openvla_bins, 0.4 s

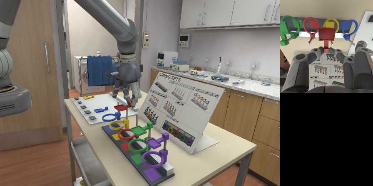R -40 34 730, 4 92 40, -54 -31 78, 10, tips 0 -18 175, 30 103 173, 0 15 177, -30 95 176. Base. Camera 431, 5 -96 -29

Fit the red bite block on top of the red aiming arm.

144 135 102 129 128 126 0 128 128 128 128 128 128 128 128 128 128 128 128 128 128 128
